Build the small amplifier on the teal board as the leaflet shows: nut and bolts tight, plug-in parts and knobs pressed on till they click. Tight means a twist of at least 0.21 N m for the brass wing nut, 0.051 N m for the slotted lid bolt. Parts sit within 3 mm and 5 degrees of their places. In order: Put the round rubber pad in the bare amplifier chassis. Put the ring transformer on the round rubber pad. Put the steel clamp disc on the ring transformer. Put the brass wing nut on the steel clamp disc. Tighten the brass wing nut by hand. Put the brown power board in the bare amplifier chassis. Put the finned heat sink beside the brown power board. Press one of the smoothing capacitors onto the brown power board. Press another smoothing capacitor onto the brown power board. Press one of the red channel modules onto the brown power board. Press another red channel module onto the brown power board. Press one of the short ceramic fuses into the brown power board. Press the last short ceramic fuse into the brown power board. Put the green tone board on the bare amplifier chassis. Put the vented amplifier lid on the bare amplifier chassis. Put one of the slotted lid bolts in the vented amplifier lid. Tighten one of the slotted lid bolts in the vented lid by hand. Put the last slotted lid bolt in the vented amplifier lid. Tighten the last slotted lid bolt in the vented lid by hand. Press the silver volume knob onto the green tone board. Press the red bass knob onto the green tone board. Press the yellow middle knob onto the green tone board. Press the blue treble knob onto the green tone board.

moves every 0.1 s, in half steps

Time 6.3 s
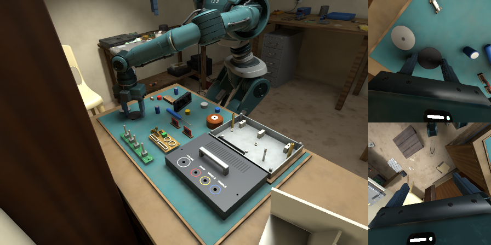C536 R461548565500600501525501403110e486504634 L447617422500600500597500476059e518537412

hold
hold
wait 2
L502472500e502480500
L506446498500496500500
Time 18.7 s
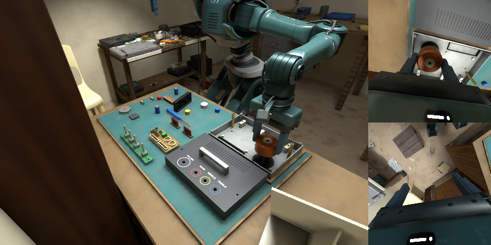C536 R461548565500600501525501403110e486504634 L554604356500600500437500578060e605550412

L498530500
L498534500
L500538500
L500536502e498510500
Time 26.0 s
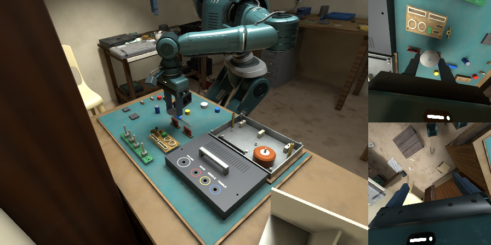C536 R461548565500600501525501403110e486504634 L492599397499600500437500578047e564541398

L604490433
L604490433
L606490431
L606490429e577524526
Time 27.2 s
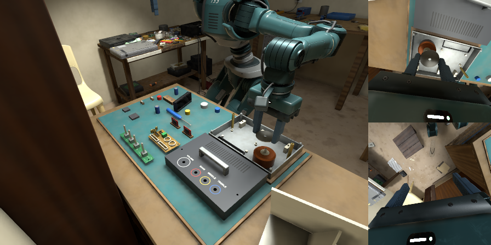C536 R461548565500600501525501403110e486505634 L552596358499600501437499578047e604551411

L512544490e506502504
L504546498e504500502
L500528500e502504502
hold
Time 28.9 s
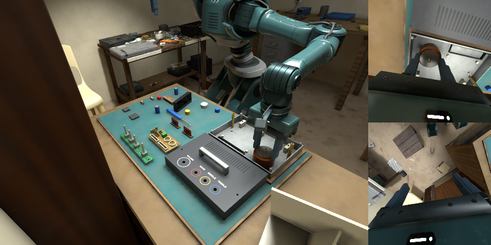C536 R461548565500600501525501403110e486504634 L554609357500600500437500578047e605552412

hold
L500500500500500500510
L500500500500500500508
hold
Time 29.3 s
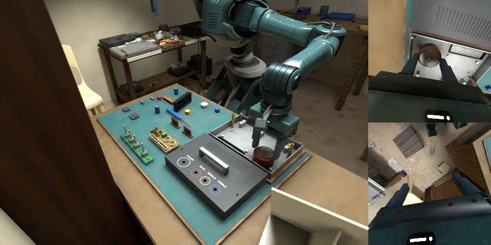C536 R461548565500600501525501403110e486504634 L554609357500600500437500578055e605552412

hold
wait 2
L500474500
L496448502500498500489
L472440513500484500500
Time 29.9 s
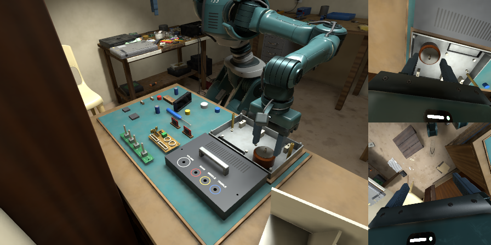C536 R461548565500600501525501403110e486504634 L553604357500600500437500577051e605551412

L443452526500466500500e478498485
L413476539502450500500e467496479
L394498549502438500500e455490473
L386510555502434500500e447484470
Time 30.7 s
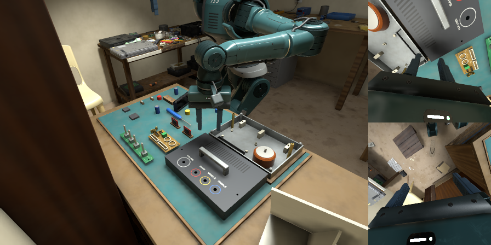C536 R461548565500600501525501403110e486505634 L513601376501600500400501506044e584545401

L386510555502432502500
L384510554500430500500
L386510553500430500500
L386512555500432502500e394476501
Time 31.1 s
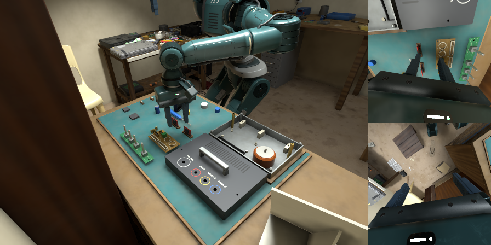C536 R461548565500600501525501403110e486505634 L492603386501600500407501463044e563541398

L392512551502436502500e398480507
L413516539500448502500
L441528530500464500500
L470538515500480500500
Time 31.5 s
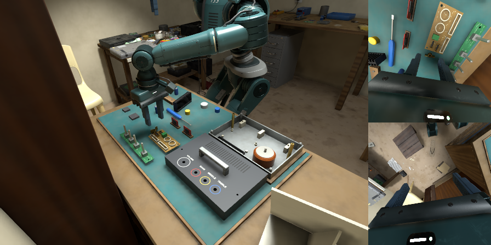C536 R460548565500600501525501403110e486504634 L471607397501600500432500427044e544539400

L488542504
L498530500500498502500
hold
hold
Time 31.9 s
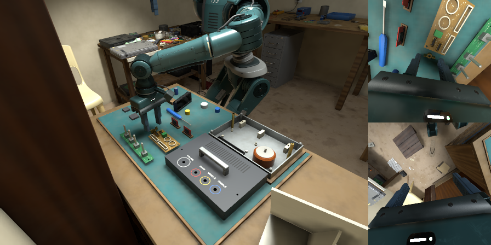C536 R461548565500600501525501403110e486504634 L469613397500600500434500425044e542540401

hold
hold
L502510500500506500500
L502520500500510500500
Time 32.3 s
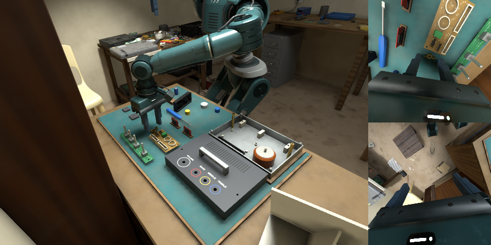C536 R461548565500600501525501403110e486504634 L469614397500600500432500426044e542540401

L502524498
L500520498
L500510500500502500500
L500504500
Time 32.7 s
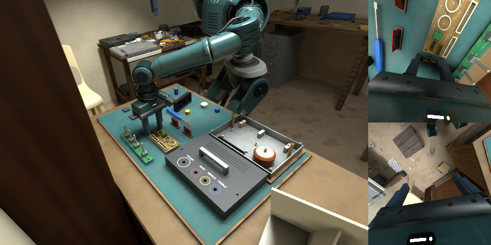C536 R461548565500600501525501403110e486504634 L470618397500600500430500428044e542542401

hold
L500500500
L500500500500500500476
hold
hold
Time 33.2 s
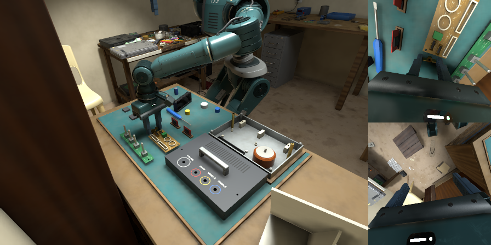C536 R461548565500600501525501403110e486504634 L470618397500600500430500428036e542542401

hold
hold
hold
L500472500
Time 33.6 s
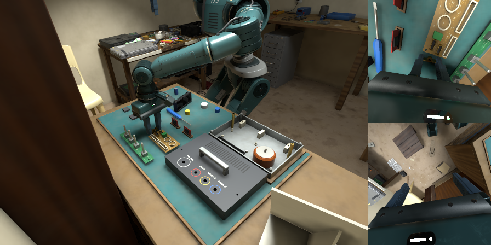C536 R461548565500600501525501403110e486504634 L470617397500600500430500428031e542542401

L504444498
L524430489500502500500
L551436478500506500500
L579458462500508500500
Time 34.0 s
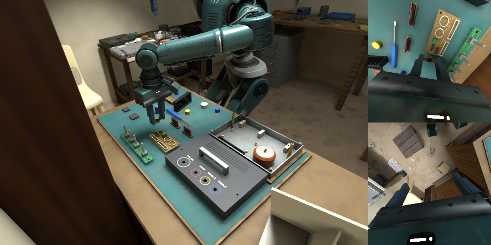C536 R460548565500600501525501403110e486504634 L477604394499600500428499430031e549539400

L602476451500510500500
L614486445500512498500
L614488445500512498500
L614488447500512498500
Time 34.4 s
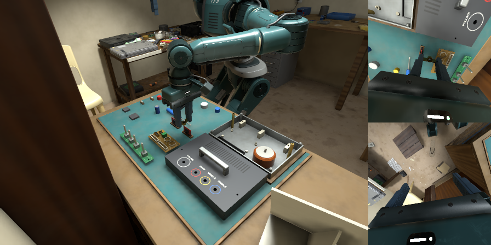C536 R461548565500600501525501403110e486504634 L500601382500600500423500436031e571542399

L616488446500514500500
L614488445500512500500e585528527
L612488445500512498500
L612490447500512498500
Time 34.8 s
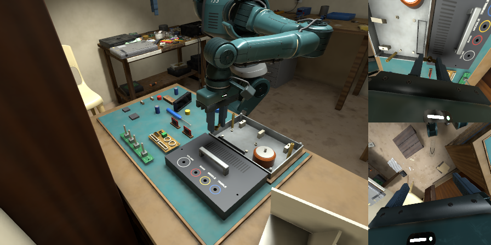C536 R461548565500600501525501403110e486504634 L524598371500600500417500444031e589547404

L616490446498512498500
L614488445498512500500
L608490449500512500500e541520525
L587502459500510498500
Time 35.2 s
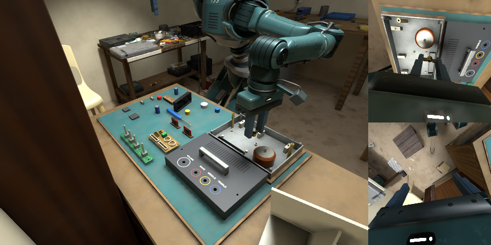C536 R461548565500600501525501403110e486504634 L547596360499600501413500451031e601551410

L561518470500506498500
L532534485498504498500
L512542494
L502530500
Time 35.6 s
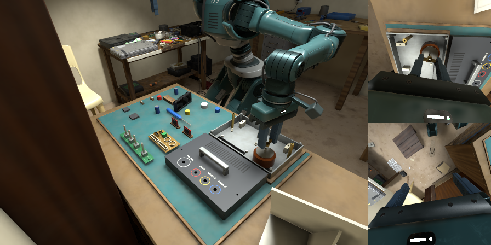C536 R461548565500600501525501403110e486504634 L554603357500600500411500454031e604552412

hold
hold
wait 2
L498504498
L498508498
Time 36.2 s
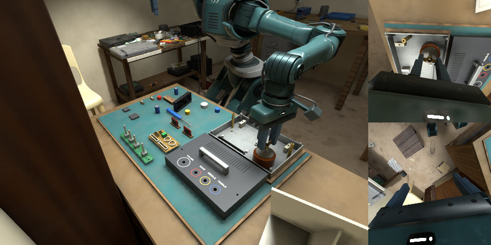C536 R461548565500600501525501403110e486504634 L553604357500600500411500453031e604552412

L500510498
L500512498
L500512500
L500512500
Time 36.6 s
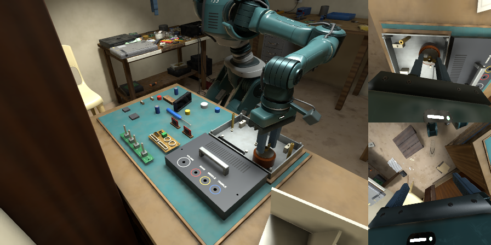C536 R461548565500600501525501403110e486504634 L553606356500600500411500454031e604552412

L500508500
L500504500
hold
hold
L500502500500544500500e500502500
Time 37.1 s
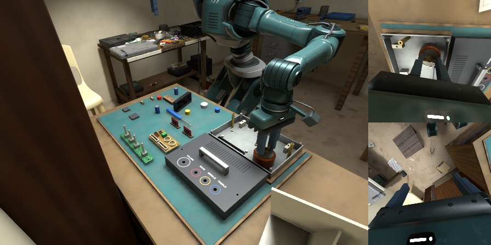C536 R461548565500600501525501403110e486504634 L554607356500600500411500454031e604552412

L500502500500588500500
L498502500500606500500e500500500
L498502500500608500500
L500502500498608500500e500502500
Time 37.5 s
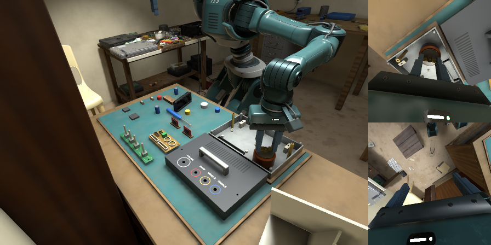C536 R461548565500600501525501403110e486505634 L554607356500600500402500521031e604552412

L500502500498606500500
L500502500500608500500
L500502500500610500500e498500498
L498502500498608500500
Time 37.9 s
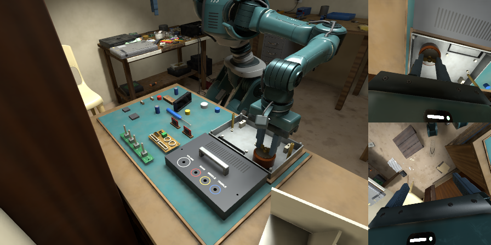C536 R461548565500600501525501403110e486504634 L554607356500600500446500584031e604551412

L498502500498608500500
L500502500498608498500e500498500
L500500500498608498500
L500500500498608500500
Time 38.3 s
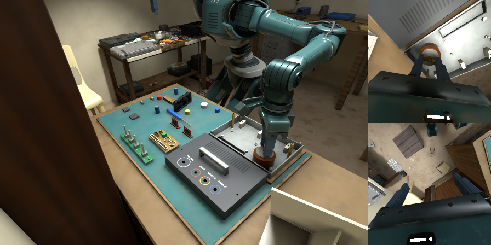C536 R461548565500600501525501403110e486504634 L554607356500600501520499598031e604551411

L498500500498610500500e500500500
L498500500498610500500
L498500500498602500500
L500500500498564500500
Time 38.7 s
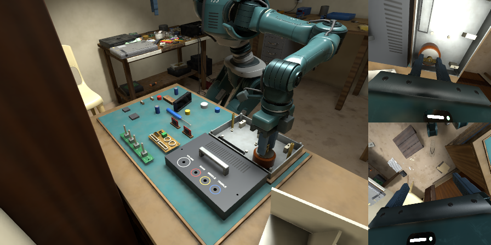C536 R461548565500600501525501403110e486504634 L554607356500600500583499556031e604550411

L500500500498524500500
hold
hold
L498500500500500502510
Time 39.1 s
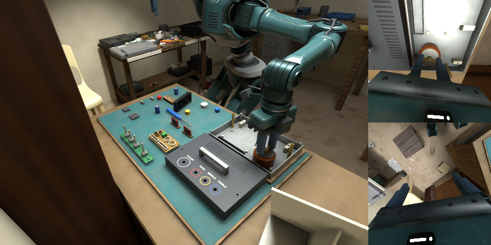C536 R461548565500600501525501403110e486504634 L554607356501600500589499546031e604549411

hold
hold
hold
hold
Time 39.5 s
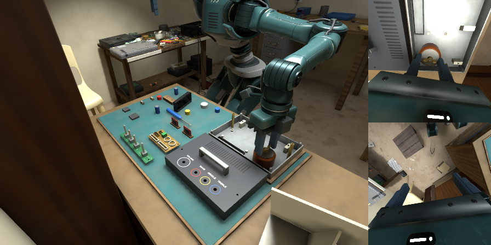C536 R461548565500600501525501403110e486504634 L553607356500600500589500546041e605549411

L496502510e502510502
L489504520
L486504514
L486502496
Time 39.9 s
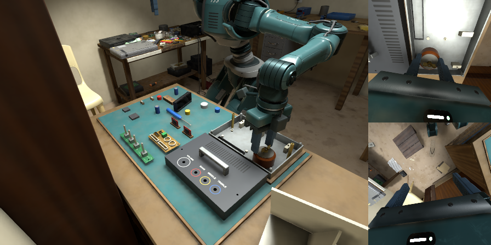C536 R461548565500600501525501403110e486504634 L551608359500600500589500546041e605551412

L495500482
L507500476
L513500472
L513500470
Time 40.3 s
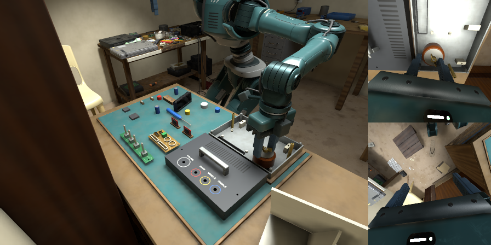C536 R461548565500600501525501403110e486504634 L552608355500600500589500546041e602550410

L503500470
L491500474
L481500479
L474500485
